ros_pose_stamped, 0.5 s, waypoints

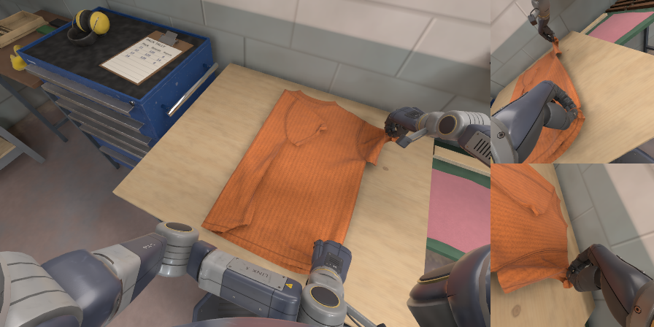R 583 -486 206, 18 -22 -96, 94 31 10, 0, tips 18 49 121, 18 62 127, 4 53 124, -12 50 122, -27 51 110. L 188 -214 169, 4 -12 -99, -84 53 -10, 0, tips 16 -46 121, 16 -60 126, 4 -57 125, -13 -51 122, -28 -53 109. Base. Head 0 57. Camera 102 -4 776, 54 0 -84, 0 -100 0
right_pose: {position: {x: 0.5829, y: -0.4860, z: 0.2056}, orientation: {x: 0.586, y: 0.798, z: -0.039, w: 0.139}}
right_gripper: {position: 0.0000}
right_thumb: {thumb_x: 0.0184, thumb_y: 0.0486, thumb_z: 0.1207}
right_index: {index_x: 0.0179, index_y: 0.0617, index_z: 0.1266}
right_middle: {middle_x: 0.0043, middle_y: 0.0526, middle_z: 0.1240}
right_ring: {ring_x: -0.0124, ring_y: 0.0496, ring_z: 0.1217}
right_little: {little_x: -0.0272, little_y: 0.0513, little_z: 0.1095}
left_pose: {position: {x: 0.1882, y: -0.2143, z: 0.1687}, orientation: {x: 0.482, y: -0.874, z: 0.062, w: 0.009}}
left_gripper: {position: 0.0000}
left_thumb: {thumb_x: 0.0158, thumb_y: -0.0463, thumb_z: 0.1208}
left_index: {index_x: 0.0161, index_y: -0.0601, index_z: 0.1260}
left_middle: {middle_x: 0.0039, middle_y: -0.0569, middle_z: 0.1250}
left_ring: {ring_x: -0.0128, ring_y: -0.0515, ring_z: 0.1221}
left_little: {little_x: -0.0278, little_y: -0.0532, little_z: 0.1088}
base: {forward: 0.0000, left: 0.0000, turn_left: 0.000}
head: {pan: -0.001, tilt: 0.999}

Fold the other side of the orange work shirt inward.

right_pose: {position: {x: 0.6009, y: -0.4485, z: 0.2481}, orientation: {x: 0.565, y: 0.803, z: -0.071, w: 0.176}}
right_thumb: {thumb_x: 0.0194, thumb_y: 0.0718, thumb_z: 0.1076}
right_index: {index_x: 0.0198, index_y: 0.0366, index_z: 0.1166}
right_middle: {middle_x: 0.0048, middle_y: 0.0449, middle_z: 0.1200}
right_ring: {ring_x: -0.0124, ring_y: 0.0505, ring_z: 0.1217}
right_little: {little_x: -0.0271, little_y: 0.0512, little_z: 0.1095}
left_pose: {position: {x: 0.1976, y: -0.1929, z: 0.1880}, orientation: {x: 0.483, y: -0.871, z: 0.073, w: 0.045}}
left_thumb: {thumb_x: 0.0196, thumb_y: -0.0703, thumb_z: 0.1076}
left_index: {index_x: 0.0200, index_y: -0.0370, index_z: 0.1163}
left_middle: {middle_x: 0.0046, middle_y: -0.0471, middle_z: 0.1202}
left_ring: {ring_x: -0.0128, ring_y: -0.0522, ring_z: 0.1220}
left_little: {little_x: -0.0277, little_y: -0.0538, little_z: 0.1088}
base: {forward: 0.0000, left: -0.0002, turn_left: 0.000}
head: {pan: -0.002, tilt: 0.996}
